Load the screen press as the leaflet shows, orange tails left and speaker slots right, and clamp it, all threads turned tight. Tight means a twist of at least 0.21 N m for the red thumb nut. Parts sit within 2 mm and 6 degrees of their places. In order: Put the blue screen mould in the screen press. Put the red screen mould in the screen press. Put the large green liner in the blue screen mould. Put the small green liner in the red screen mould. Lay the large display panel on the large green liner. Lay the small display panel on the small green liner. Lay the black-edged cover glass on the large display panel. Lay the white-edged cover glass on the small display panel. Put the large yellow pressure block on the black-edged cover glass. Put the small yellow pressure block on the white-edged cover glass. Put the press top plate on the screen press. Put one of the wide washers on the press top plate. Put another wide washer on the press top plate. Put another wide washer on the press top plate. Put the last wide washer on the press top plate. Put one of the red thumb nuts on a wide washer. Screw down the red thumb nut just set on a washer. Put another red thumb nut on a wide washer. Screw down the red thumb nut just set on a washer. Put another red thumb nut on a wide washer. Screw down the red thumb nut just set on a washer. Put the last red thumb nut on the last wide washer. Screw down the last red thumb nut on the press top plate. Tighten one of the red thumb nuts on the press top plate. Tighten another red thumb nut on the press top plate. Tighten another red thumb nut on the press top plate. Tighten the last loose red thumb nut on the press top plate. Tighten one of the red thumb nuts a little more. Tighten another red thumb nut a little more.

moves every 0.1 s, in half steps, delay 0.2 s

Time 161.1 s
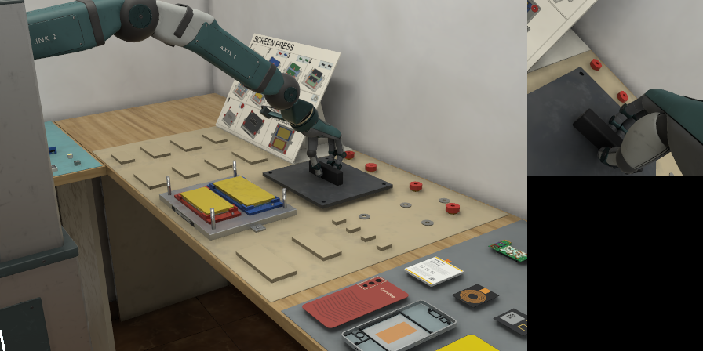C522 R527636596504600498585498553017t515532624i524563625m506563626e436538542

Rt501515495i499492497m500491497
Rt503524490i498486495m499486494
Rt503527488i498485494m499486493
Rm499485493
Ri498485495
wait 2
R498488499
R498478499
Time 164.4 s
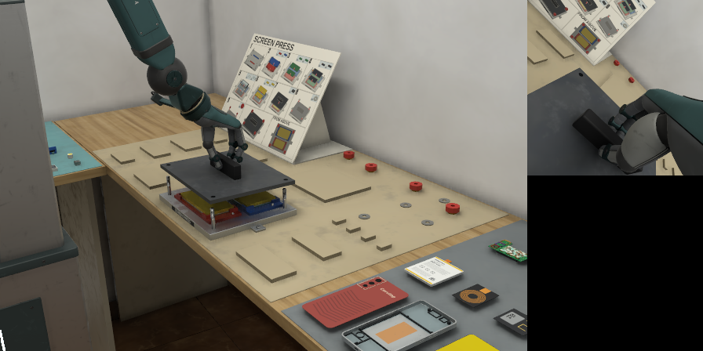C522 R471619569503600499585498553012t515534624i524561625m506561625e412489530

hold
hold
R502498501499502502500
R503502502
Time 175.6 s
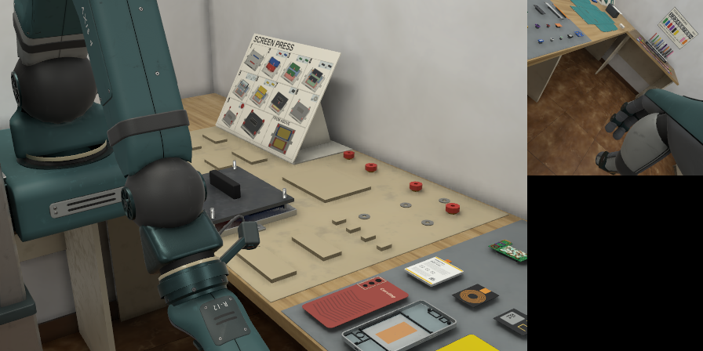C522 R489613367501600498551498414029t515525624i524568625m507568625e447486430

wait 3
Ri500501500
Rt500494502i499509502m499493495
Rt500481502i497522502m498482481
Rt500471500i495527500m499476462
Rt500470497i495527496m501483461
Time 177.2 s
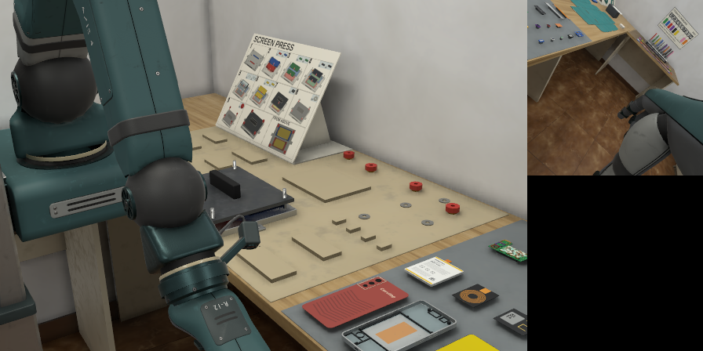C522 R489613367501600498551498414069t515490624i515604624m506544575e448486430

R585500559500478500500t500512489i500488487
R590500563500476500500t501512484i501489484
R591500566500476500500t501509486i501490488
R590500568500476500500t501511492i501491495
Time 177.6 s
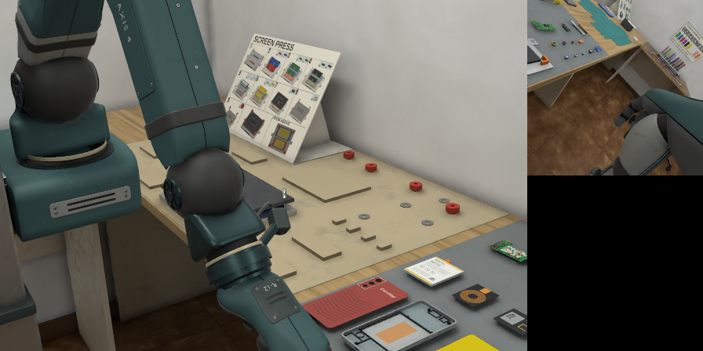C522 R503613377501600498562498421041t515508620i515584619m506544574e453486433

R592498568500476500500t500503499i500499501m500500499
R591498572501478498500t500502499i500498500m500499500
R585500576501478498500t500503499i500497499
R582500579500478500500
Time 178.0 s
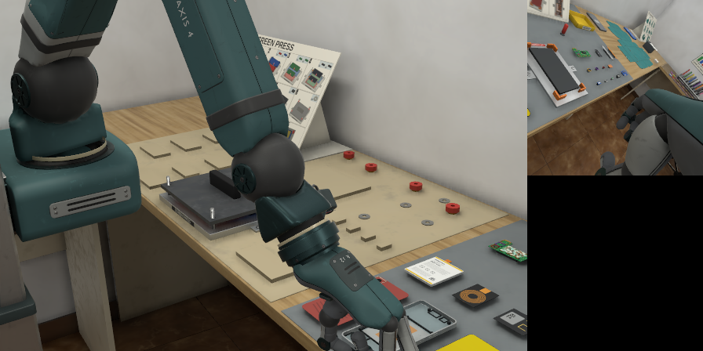C522 R522613390501600498575498434024t516520607i516573608m506544574e461487439

R578500584500478500500t500501500
R572500588500478500500t500506499i501492498m500500498
R566500593501478498500t501500500i500499500m500501500
R560500597501478498500t501500500i500502500
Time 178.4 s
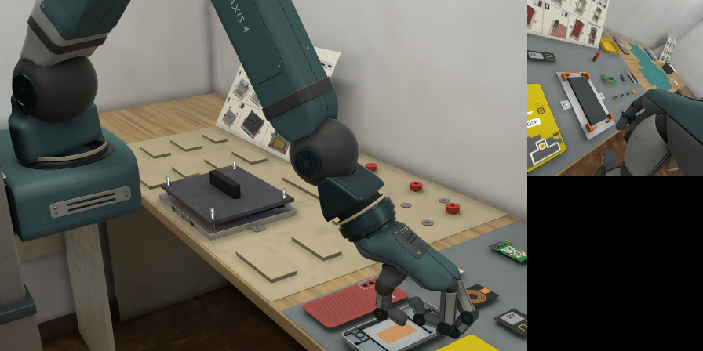C522 R539613406501600499585498448020t516522606i517570608m506543574e469489445

R555498599500478500500
R552498600500478500500
R550500602501478498500
R549502604501480498500
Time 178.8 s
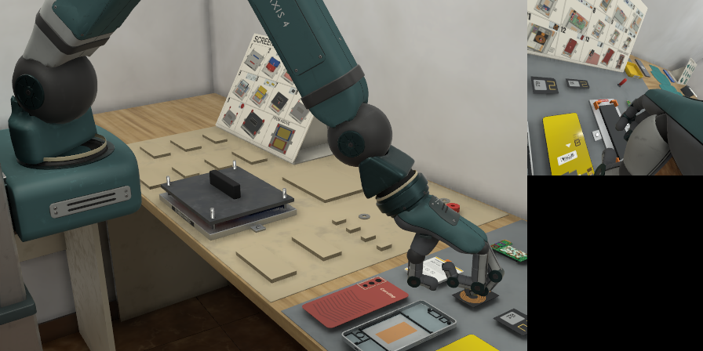C522 R552613426501600499593498463019t517523606i517570607m506544574e474490453

R547502603502480501500
R545500604500478500500
R538502606500478500500
R530504609501480498500
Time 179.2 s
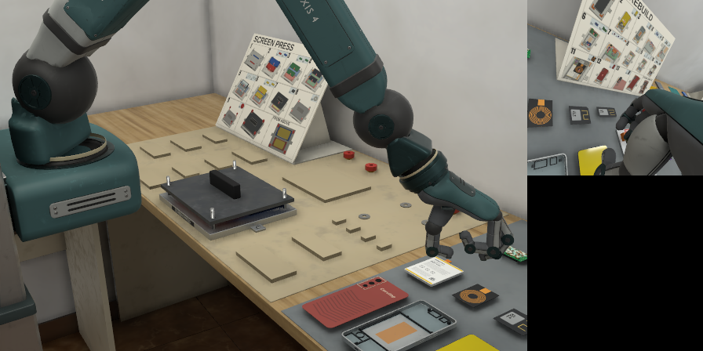C522 R563613447501600500598499479020t517523606i517571607m506544574e479492462

R525506610501480498500
R518510611500480500500
R512512611502480501500
R506510611500480500500
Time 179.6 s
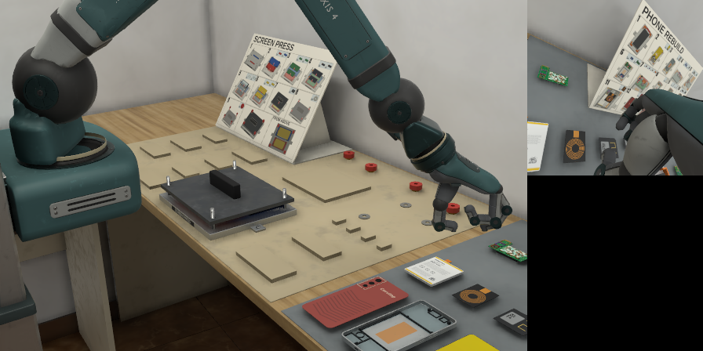C522 R570614470502600499600498495020t517523606i517571607m506544574e483495471

R499512611501480498500
R497514612501480498500
R497514612502480501500
R497514612502482501500
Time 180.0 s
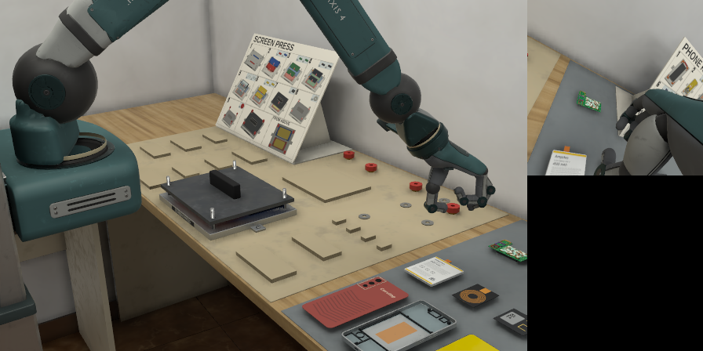C522 R572617493502600500599498510020t517523606i517571607m506544574e486498481

R497514612500482500500
R495514611500480500500
R496516609501482498500
R495524605501484498500
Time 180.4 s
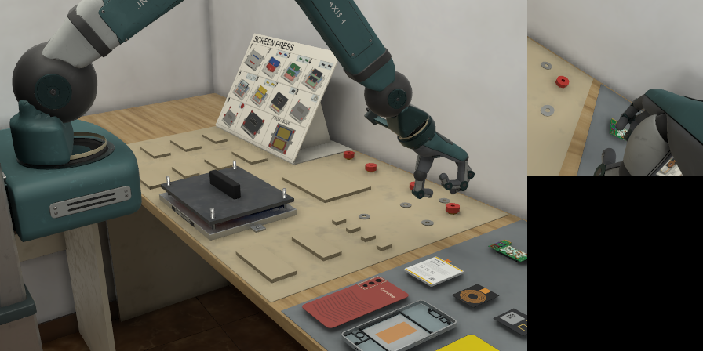C522 R572620517501600500597499525020t517523606i517571607m506544574e487502492

R498536587500486500500
R498554552500492500500
R498562523
R498548506
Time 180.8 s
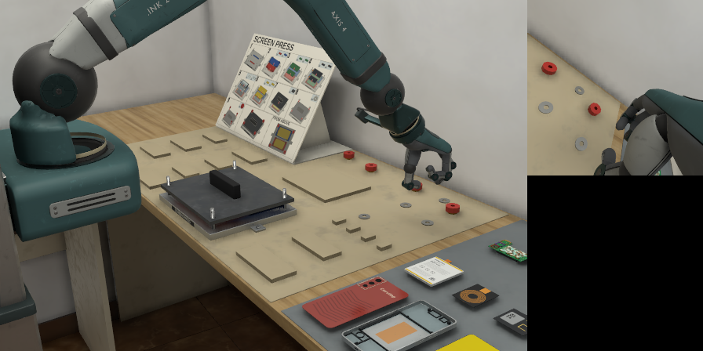C522 R571626538501600500593499537020t517523606i517571607m506544574e489509502

R497528501
R500512500
R500504500
hold
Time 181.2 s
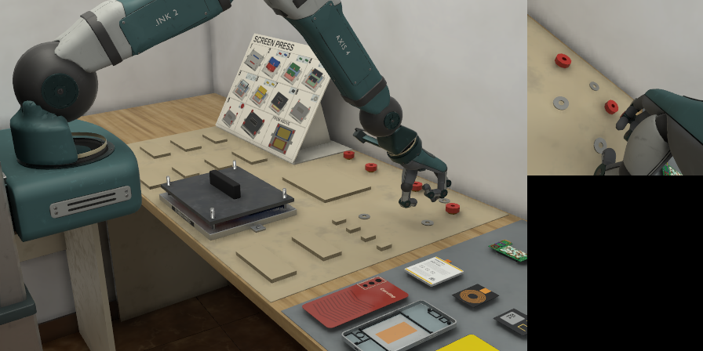C522 R571636541501600501592499538020t517523606i517571607m506544574e492517504

hold
R506514500
R513528500
R513536500
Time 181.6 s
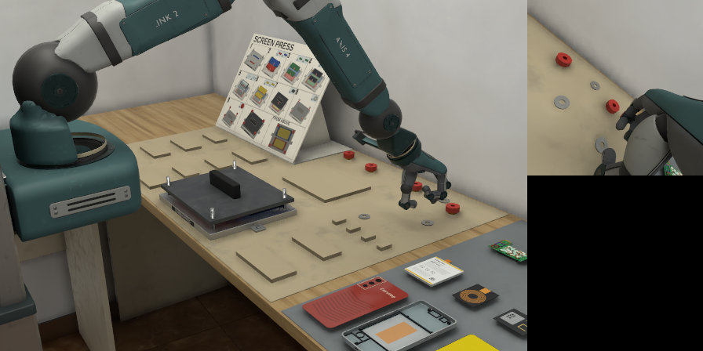C522 R571637541502600501592498538020t517523606i517571607m506544574e492517504

R509536499
R505530498
R503522499
R500512500
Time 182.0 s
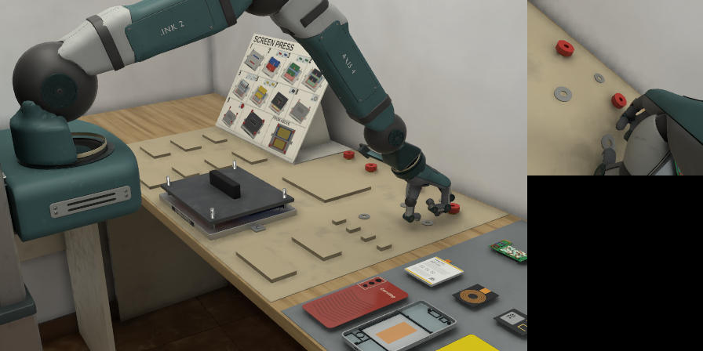C522 R573644541501600500592499538020t517523606i517571607m506544574e495524505

hold
Rt500505500i500496500
hold
Ri500496500
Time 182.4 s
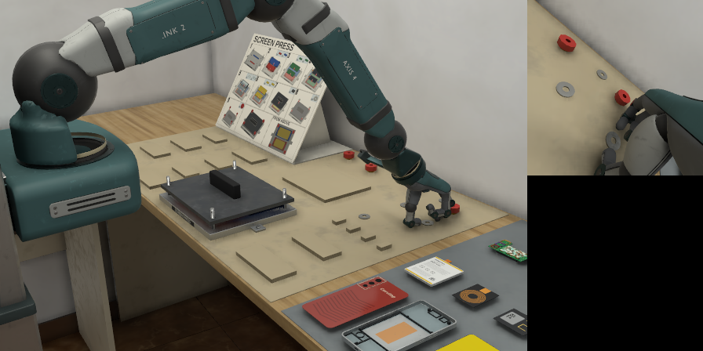C522 R574646541502600500592498538019t517523606i517570607m506544574e496526505

Ri500496500
Rt500502500i500496500
Ri500496500
Rt500503500i500496500
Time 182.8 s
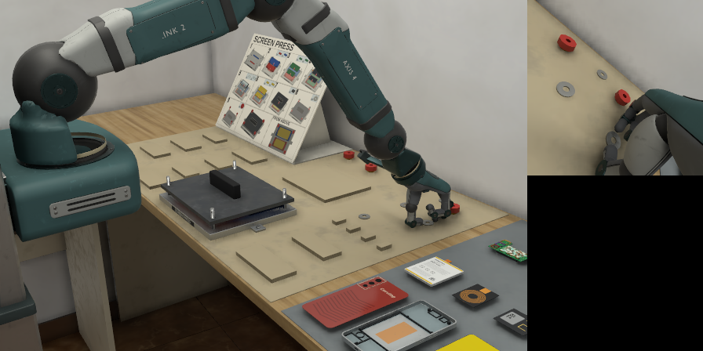C522 R573646541502600500592498538012t517528606i517565607m506544574e496526505

Rt501503500i501496500
Rt501500500i500499500
Rt500502498i500497498m500500497
Ri500497498
Rt500504499i501496499m500500497
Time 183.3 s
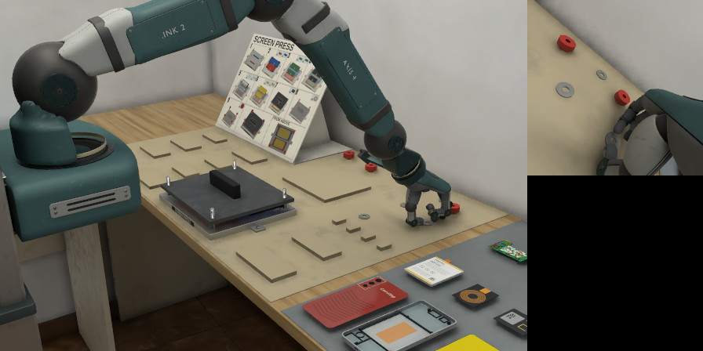C522 R574646541502600500593498538010t517529607i518563608m506544574e496526505

Rt500503499m500500497
Rm500500497
Rm500500497
R500500500
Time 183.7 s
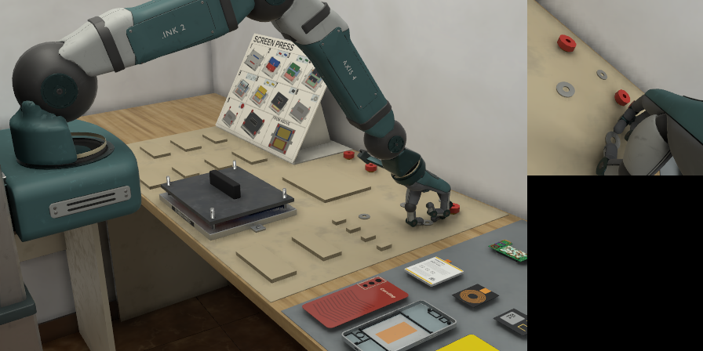C522 R574646541502600500593498538010t518529606i518563608m506544570e496526505

R500490500m500500497
R500476500
R500454500
R500436500
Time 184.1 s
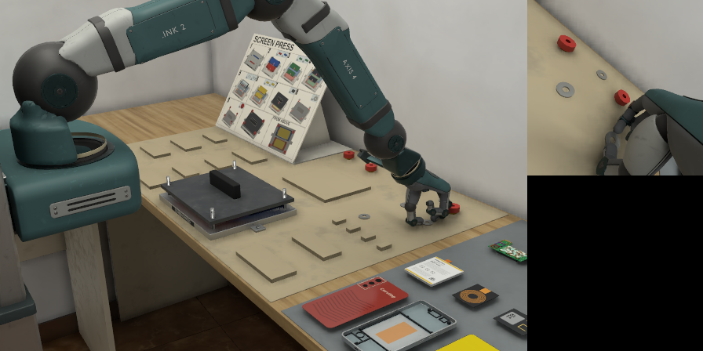C522 R573646541501600500593498538010t518529607i518563608m506544567e495525505

R493418502
R479410505500498500500
R445438511500494500500
R411476520500490500500
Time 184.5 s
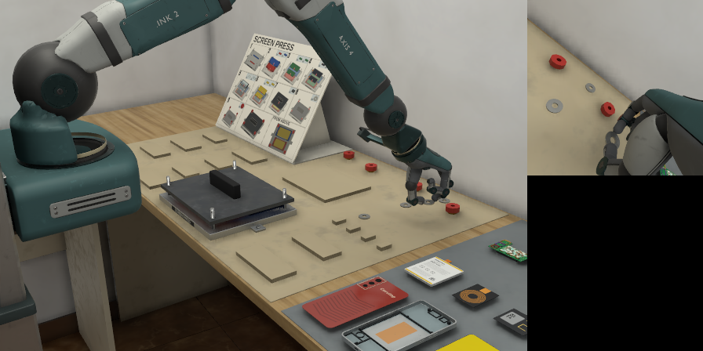C522 R573632541502600501592498538010t518530607i518563608m506544566e491515504

R397496526499488502500
R394500527499488502500
R394502527500486500500
R392502526500486500500
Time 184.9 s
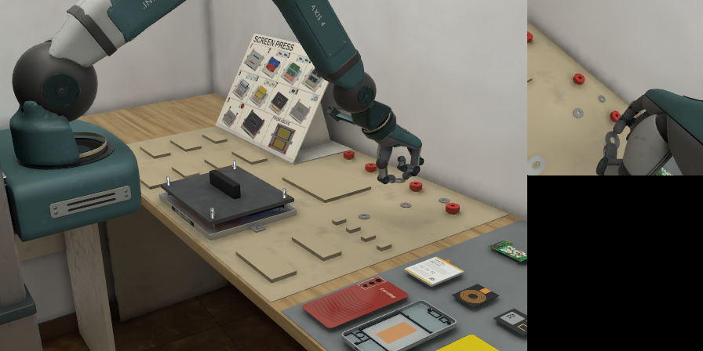C522 R556624545502600501590498544009t518530607i518563608m506544566e482502505

R391502528499484502500
R393500529499484502500
R393500529499482502500
R394502527499482502500
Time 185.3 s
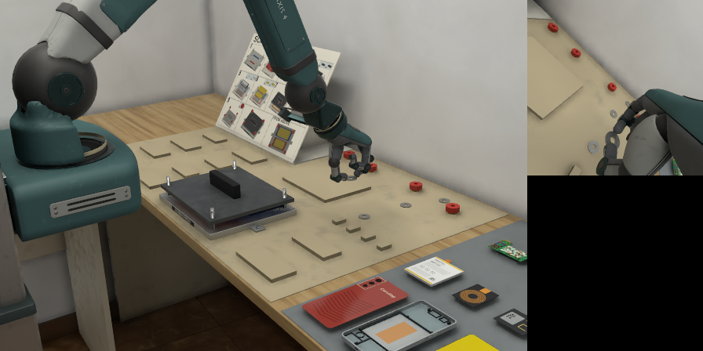C522 R533624550502600501584497554009t518530607i518563608m506544566e474495508

R406502525499484502500
R421500522500486500500
R442500517500488500500
R464500512
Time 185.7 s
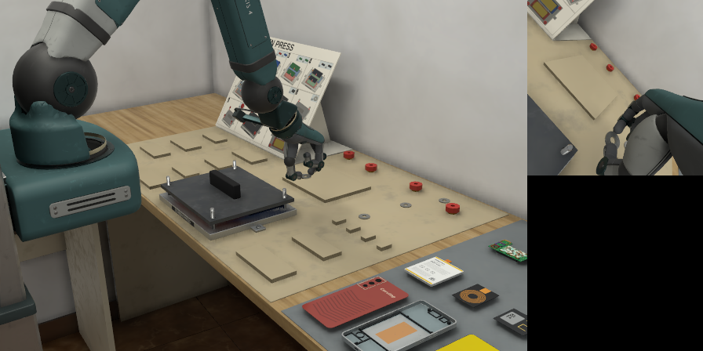C522 R512624555502600501577498564009t518530607i518563608m506544566e465491512

R480500508499498502500
hold
R499500502500500500500
hold
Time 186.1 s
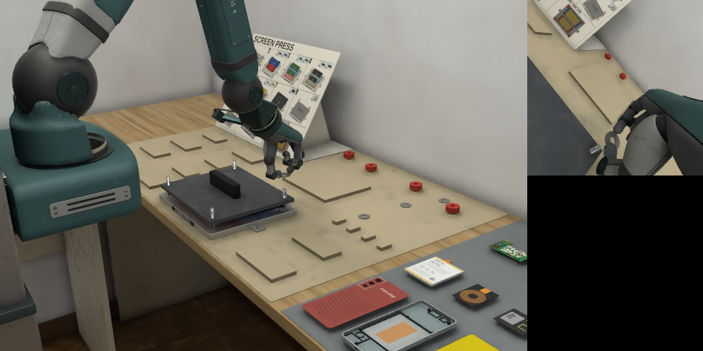C522 R503624557502600501573498569009t518530607i518563608m506544566e462489514

R500504500
R500516500
R500528500
R500530500
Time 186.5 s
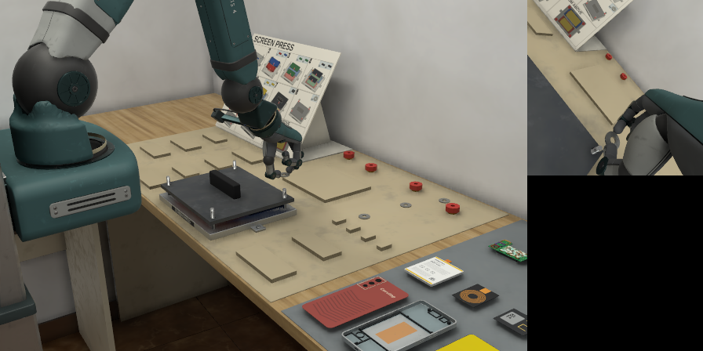C522 R503625558501600501573498569009t518530607i518563608m506544566e462490514

R501526498
R501520498
R500514500
R500508500
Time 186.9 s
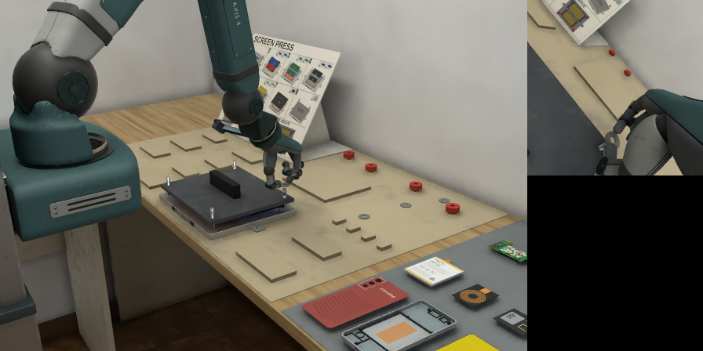C522 R503630557501600501573498569009t518530607i518563608m506544566e465494517

hold
hold
R500510500
R500518500
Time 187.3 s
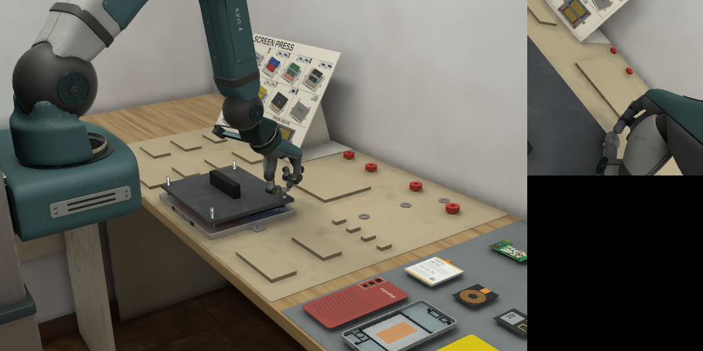C522 R503633557502600501573498569009t518530607i518563608m506544566e467496518

R500520500
R500516500t499502499m500500499
Rt500501500i500499500
Rt500499500i500501500m500500501
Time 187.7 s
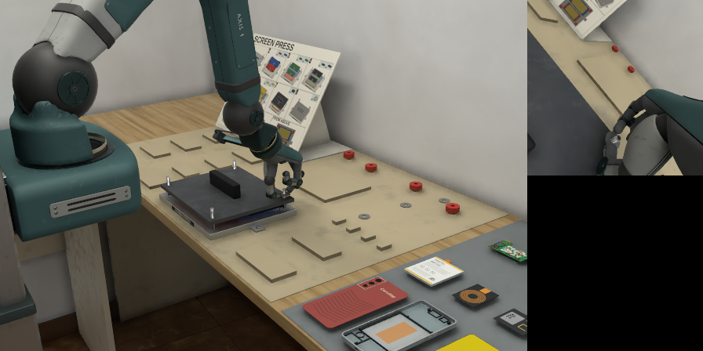C522 R503636557501600501573498569009t518530607i518563608m506544566e468498519

Rt500496501i500504500m500500501
Rt500494501i500506500
Rt499496500i499505500m500500503
Rm500499505
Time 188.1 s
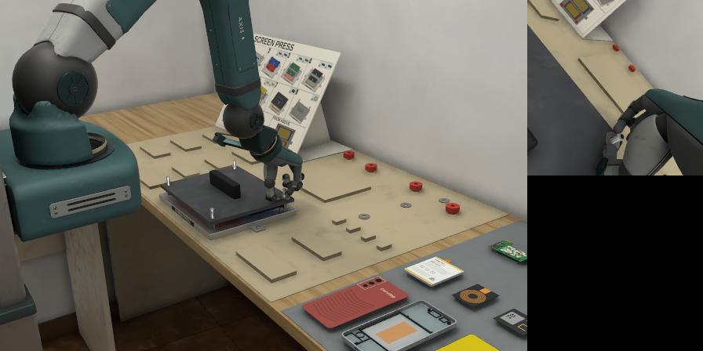C522 R503636558502600501573498569011t518528607i518565608m506544566e469499520

Rt500500499
Ri500500499m500500504
Rm500500503
Rm500500503
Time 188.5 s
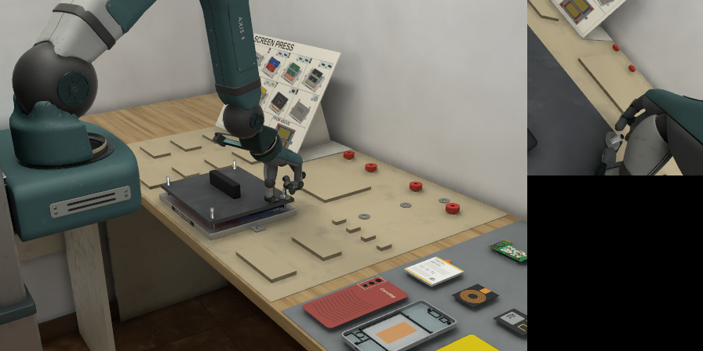C522 R503636558502600501573498569017t517524607i517569608m506543570e469499520

hold
hold
R500480500t500499500i500501500
R503458499
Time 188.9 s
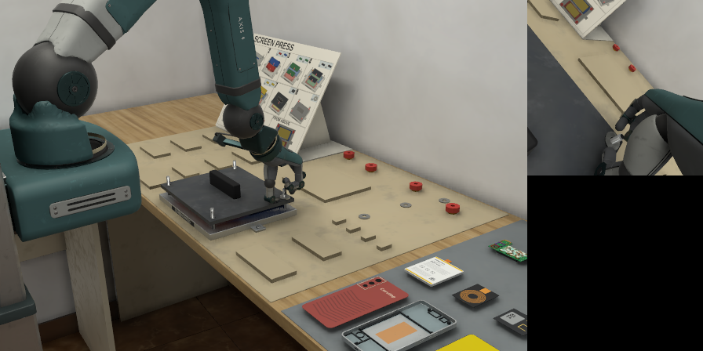C522 R503636557502600501573498569017t517524606i517569607m506543574e469499520

R519440501500504500500
R541436505500506500500
R570458511500508500500
R591486513500512500500
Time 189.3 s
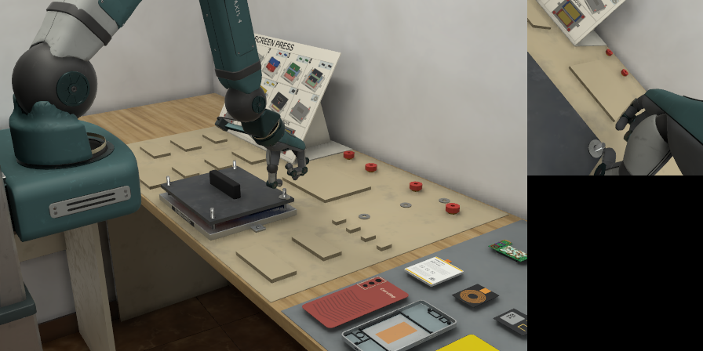C522 R506627558502600502574498567019t517523606i517570607m506543574e465493516

R602500512500512500500
R605500511500512500500
R603498510500510500500
R603500510500510500500
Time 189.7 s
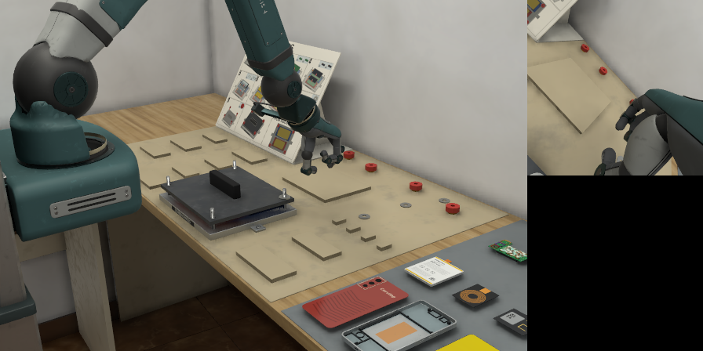C522 R525623561501600501579498561019t517523607i517570607m506543574e469494513

R605500509501510498500
R605500509501508498500
R603500510501508498500
R603500510501508498500
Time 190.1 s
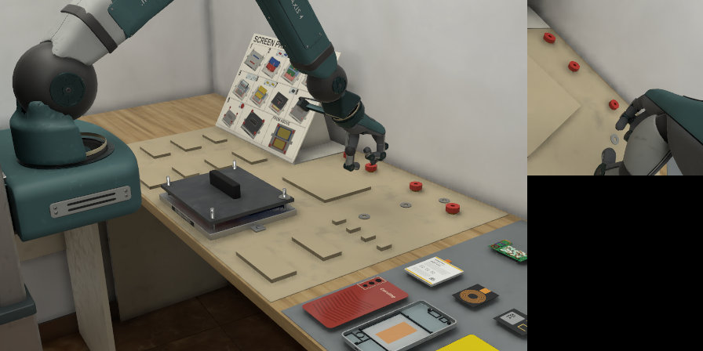C522 R548623563501600501584499555019t517523607i517570607m506543574e477502513

R603500510501508498500
R600502512501506498500
R596510510501506498500
R586524509501506498500
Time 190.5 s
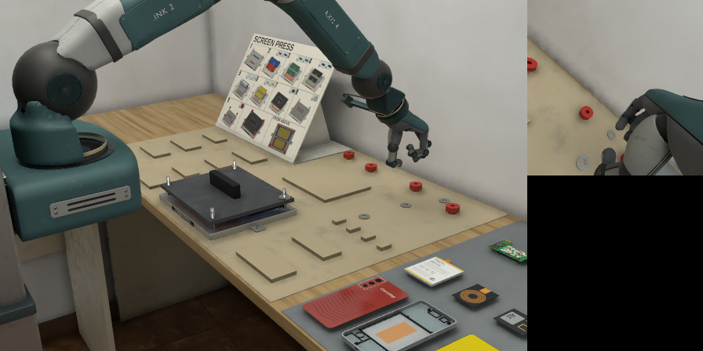C522 R570623566501600501587499550019t517523607i517570607m506543574e486514513

R554544505
R521558501
R504550501
R500534500
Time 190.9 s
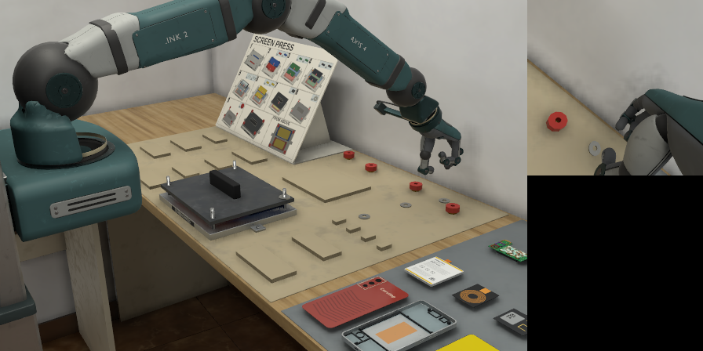C522 R585630567501600501588499547019t517523607i517570607m506543574e493532514

R500516500
hold
hold
R508512501
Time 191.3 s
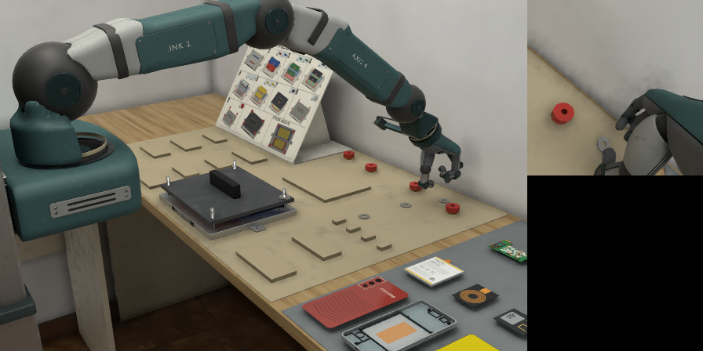C522 R585637567502600501588498547019t517523607i517570607m506543574e495538514

R516526502
R516536502
R513536500
R506530500
